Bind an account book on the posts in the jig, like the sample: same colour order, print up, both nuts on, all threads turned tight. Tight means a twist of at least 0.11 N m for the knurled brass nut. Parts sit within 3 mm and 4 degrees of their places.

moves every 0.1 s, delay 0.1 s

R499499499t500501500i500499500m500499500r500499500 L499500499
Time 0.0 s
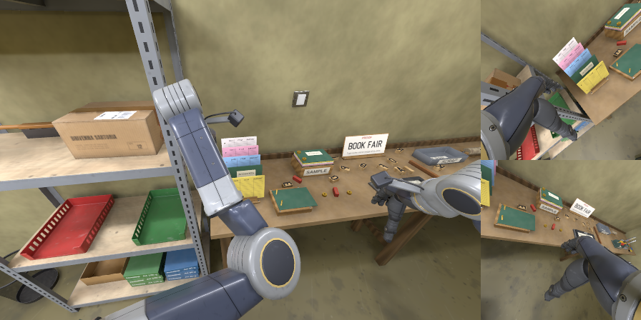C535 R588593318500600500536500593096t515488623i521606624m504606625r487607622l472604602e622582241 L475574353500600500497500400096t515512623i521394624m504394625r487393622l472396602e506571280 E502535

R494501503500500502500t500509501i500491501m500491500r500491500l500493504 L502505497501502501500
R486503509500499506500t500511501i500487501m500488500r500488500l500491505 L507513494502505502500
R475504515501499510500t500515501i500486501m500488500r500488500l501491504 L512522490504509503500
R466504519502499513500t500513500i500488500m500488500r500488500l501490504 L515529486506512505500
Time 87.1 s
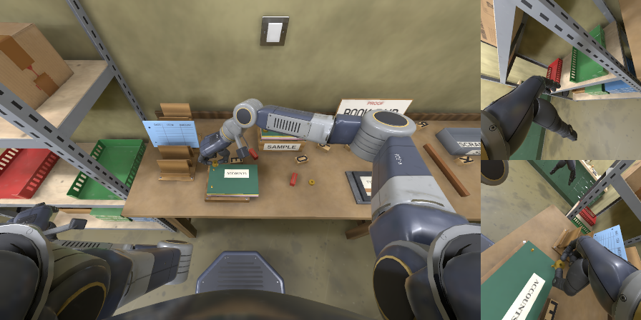C556 R474628331499600501401500486008t518530607i518561609m506545563r490542556l478542551e573569310 L362632276466594493551513415096t515512623i521394624m504394625r487393622l472396602e455626255 E500556

R497504499500498500500
hold
R500500499
hold
hold
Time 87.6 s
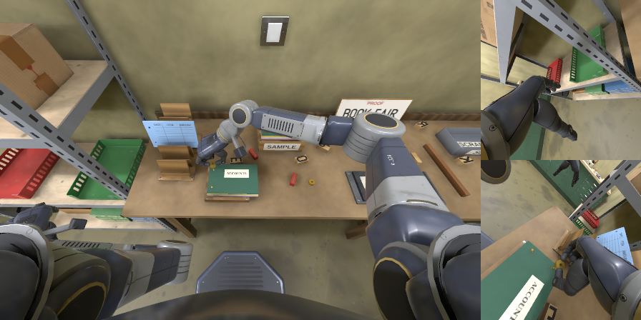C556 R473630331500600500401500483008t518530607i518561609m506545563r490542556l478542551e570570311 L362632277466594493551513415096t515512623i521394624m504394625r487393622l472396602e454626255 E500556

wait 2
R500507500
R499514501
R499514500
R500511500
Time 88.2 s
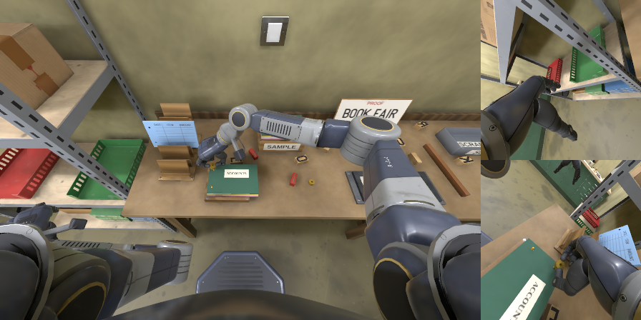C556 R472634332499600500401500483008t518530607i518561609m506545563r490542556l478542551e569572310 L362632277466594493551513415096t515512623i521394624m504394625r487393622l472396602e454626255 E500556

R500508499
R500505499t499506496r500501499
R501503499
R501503499e498499501
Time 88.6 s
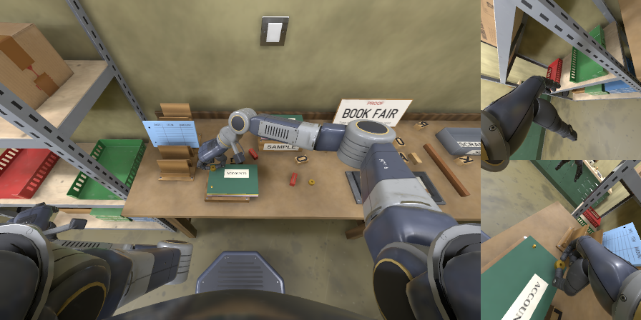C556 R472637332499600500401500483008t518530607i518562609m506545563r490542556l478542551e568575310 L362632277466594493551513415096t515512623i521394624m504394625r487393622l472396602e454626255 E500556

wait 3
Rt500503498i501496498
Rt500499500i500499500
Rt500498500i500501500
Rt500496501i500503500
Rt500496501i500504499
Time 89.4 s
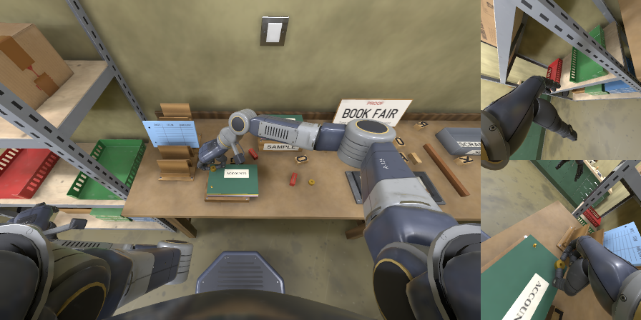C556 R472638332500600500401500483009t517529607i518562609m506545563r490543556l478542551e568575310 L362632277466594493551513415096t515512623i521394624m504394625r487393622l472396602e454626255 E500556

hold
Rt500500499i500503499m500499504r500499502l500499501
Rm500499506r500498506l501498505
Ri499500500m500500507r500499504l500498504
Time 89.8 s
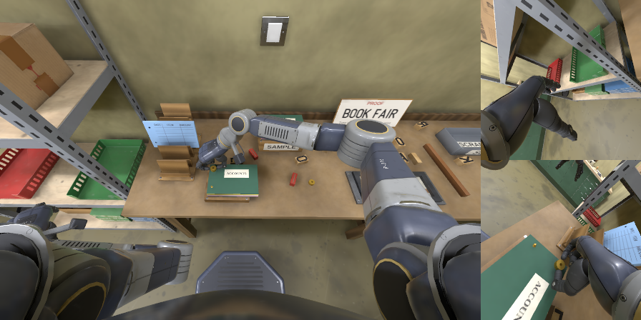C556 R472638332500600500401500483015t517526607i518566608m506544563r490542556l478542551e568575310 L362632277466594493551513415096t515512623i521394624m504394625r487393622l472396602e454626255 E500556

R501499500m500500506r500498504l501498504
R500499501t500501500i500499500m500500505r500499505l500499504
Rm500500504
Rr500501503
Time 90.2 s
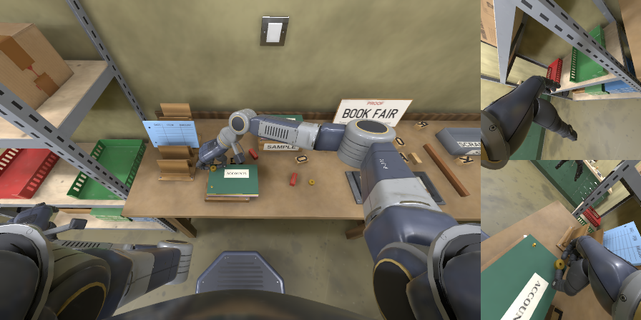C556 R472638332500600500401500484013t517527606i517567608m506544572r490540562l479539556e568575310 L362632277466594493551513415096t515512623i521394624m504394625r487393622l472396602e454626255 E500556

R501500499r500500502l501500502
hold
hold
Rt500504500i500496500
Rt500505500i500495500
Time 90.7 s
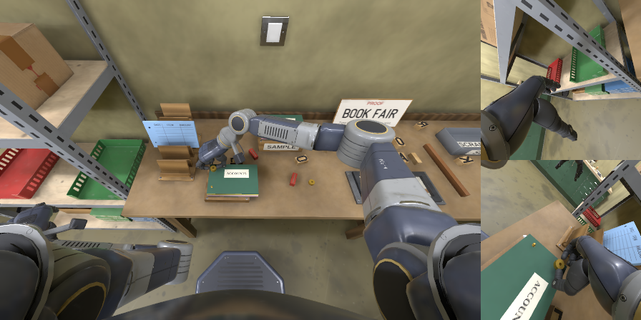C556 R472638332500600500401500483013t517528606i517567608m506544574r490540566l479539560e568575310 L362632277466594493551513415096t515512623i521394624m504394625r487393622l472396602e454626255 E500556

Ri501495500
Rt500498500i501495500
Rt500500499i500498499
Rt500503497i500496497m500500498r500501498l500500498
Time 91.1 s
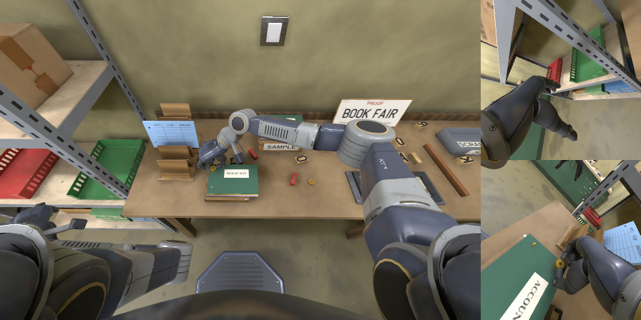C556 R472638332499600500401499483009t517530607i518563609m506544574r490540566l479539560e568575310 L362632277466594493551513415096t515512623i521394624m504394625r487393622l472396602e454626255 E500556

Rt501507497i501495496m500500497r500500497
Ri501495497m500500497l501500497
Rt501506498i501494498m500500497r500500497
Rm500500497r500500497l501501497
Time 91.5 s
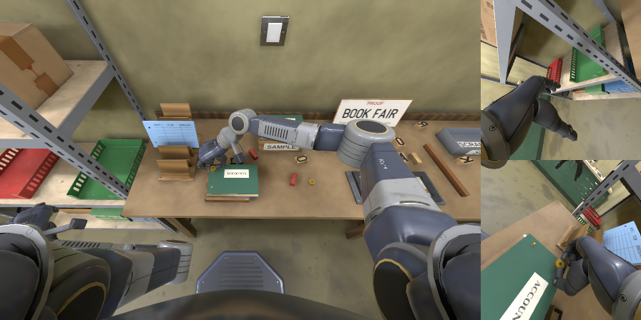C556 R472638332500600500401500483008t518530606i518562607m506544571r490540564l479539558e568575310 L362632277466594493551513415096t515512623i521394624m504394625r487393622l472396602e454626255 E500556

Rm500500497
Rm500500497r500500497l500500498
Rm500500497l500500498
Rm500500497r499500497l500500498
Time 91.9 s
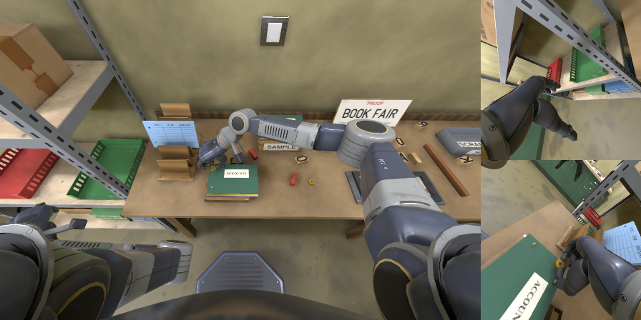C556 R472638332500600500401500483007t518531606i518562608m506544568r491540561l479540555e568575310 L362632277466594493551513415096t515512623i521394624m504394625r487393622l472396602e454626255 E500556

hold
Rm500500497r500501498l500501498
hold
hold
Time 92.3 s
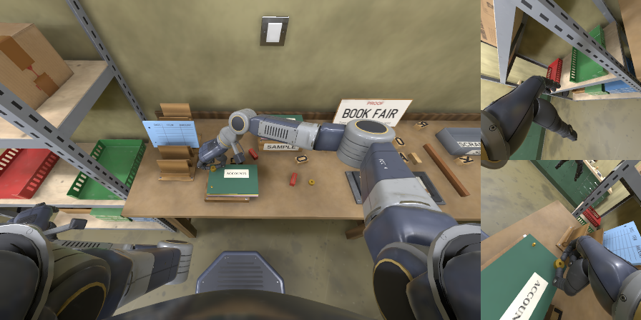C556 R472638332499600500401500483007t518531606i518562608m507544564r490540557l479540552e568575310 L362632277466594493551513415096t515512623i521394624m504394625r487393622l472396602e454626255 E500556

Ri501493497m500501499r499501499l500501499
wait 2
Rt501504498i501498498m500499502r501499502l500499501
Rt500498500i500504500m500499503l501499502
Rt499497500i501505500m500499503r500499503l501499503
Rt495498500i505503500m500500503r500500503
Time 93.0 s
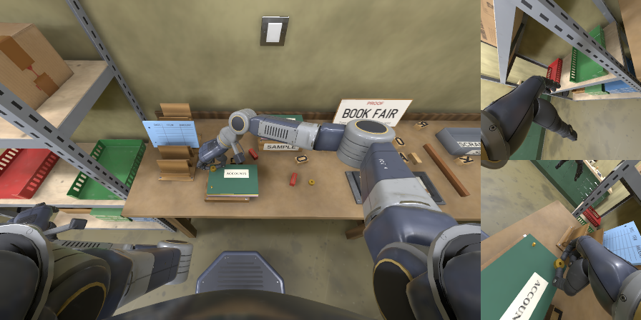C556 R472638332500600500401500483009t518530606i518564608m506544565r491540558l479540552e568575310 L362632277466594493551513415096t515512623i521394624m504394625r487393622l472396602e454626255 E500556

Rt490500500i509499500l500500502
Rt489502500i511496500m500500502r500500502
Rt491503500i507495500l500500501
Rt498506499i502494499m500500501r500500501
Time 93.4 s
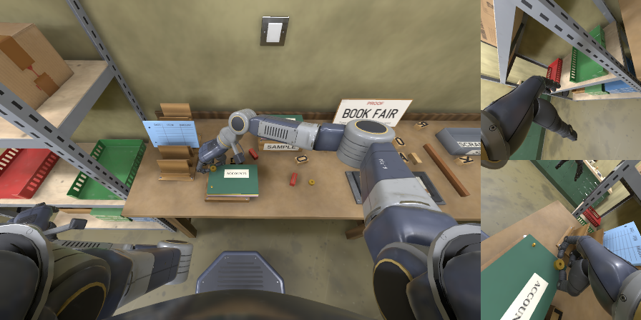C556 R472638332499600500401500483009t507530606i528564608m506544567r491540561l479540555e568575310 L362632277466594493551513415096t515512623i521394624m504394625r487393622l472396602e454626255 E500556

Rt503509499i496492498m500500501r500500501l501500501
Rt506510498i494491497
Rt506506499m500500501
Rt507505498i496494497r500500501
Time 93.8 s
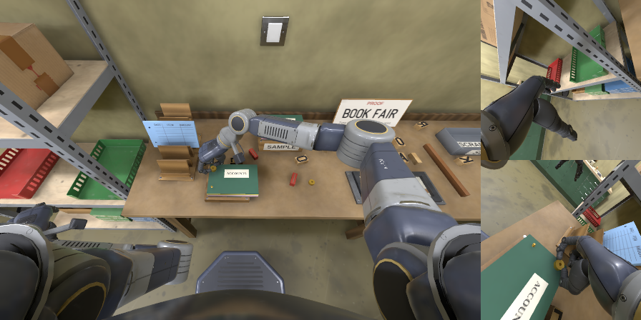C556 R472638332499600500401500483001t507535606i528559608m506544568r491540562l479540556e568575310 L362632277466594493551513415096t515512623i521394624m504394625r487393622l472396602e454626255 E500556

Ri496494496
Rt508505497i496494496
Rt508505497i495494496m500500501l500499501
Rt509505497i495494496
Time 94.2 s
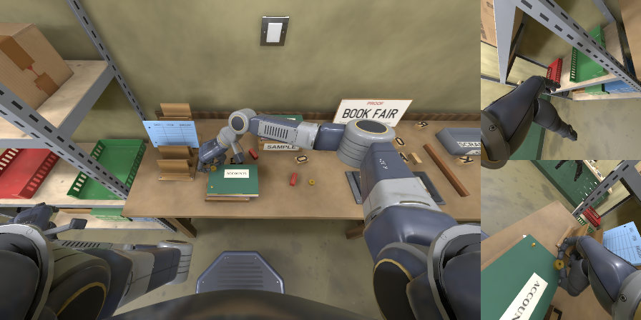C556 R472638332500600500401500483003t510534607i525561609m506544569r491540563l479540556e568575310 L362632277466594493551513415096t515512623i521394624m504394625r487393622l472396602e454626255 E500556

Rt509506496i495493496
Rt508506496
hold
Rt503498499i499500500
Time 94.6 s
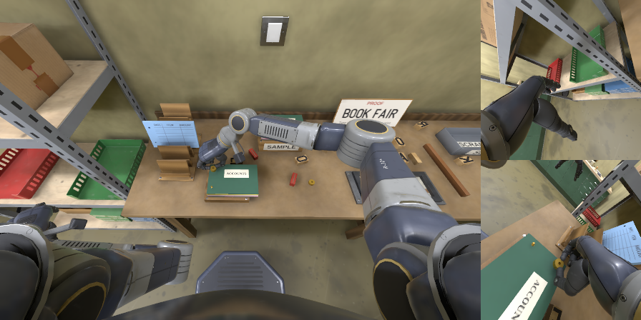C556 R472638332500600500401500483006t517532607i518562608m506544570r491540563l479539557e568575310 L362632277466594493551513415096t515512623i521394624m504394625r487393622l472396602e454626255 E500556

Rt502497499i499504500
Rt501497500i499505500
Rt497498500i502503500
Rt492500500i508500500
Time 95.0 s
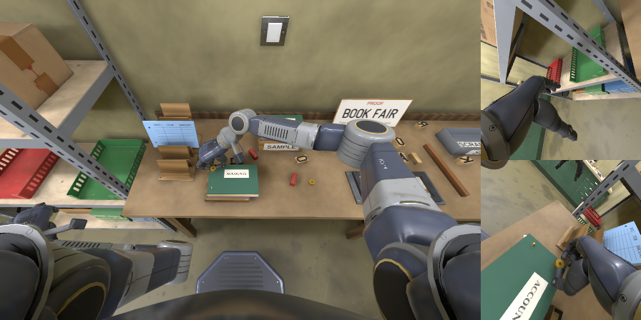C556 R472638332500600500401500483011t519529606i517566608m506544570r491540563l479539557e568575310 L362632277466594493551513415096t515512623i521394624m504394625r487393622l472396602e454626255 E500556

Rt487502500i511497500
Rt488503500i510495499
Rt494504500i504494499
Rt502507499i499492498
